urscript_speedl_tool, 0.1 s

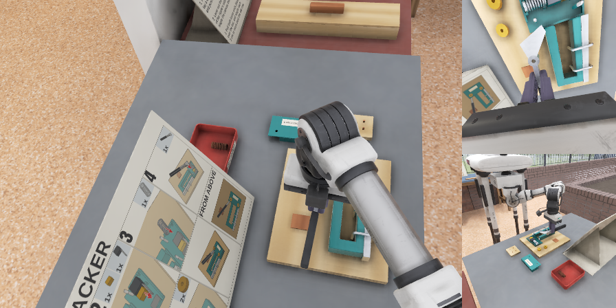R 73 659 319, -1 100 0, 95 1 -30, 7. Base. Camera 741, -11 83 55, 99 13 0

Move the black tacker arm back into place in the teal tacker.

speedl(in_tool([0.083, -0.005, 0.003, 0.00, 0.01, 0.58]), a=5)
rq_move(255)
set_base([0.000, 0.000, 0.00])
